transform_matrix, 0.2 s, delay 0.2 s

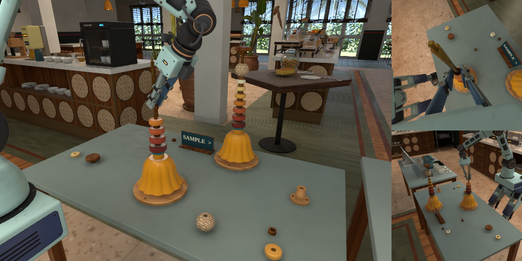R 482 -34 324, 7 58 -81, 99 -12 -1, 20. Base. Camera -106 -493 524, 81 44 -38, 48 -88 0
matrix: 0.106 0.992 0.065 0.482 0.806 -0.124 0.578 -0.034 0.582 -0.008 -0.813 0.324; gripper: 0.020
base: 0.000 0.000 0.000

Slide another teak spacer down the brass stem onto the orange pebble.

matrix: 0.106 0.992 0.069 0.481 0.810 -0.126 0.573 -0.035 0.577 -0.005 -0.817 0.290; gripper: 0.011
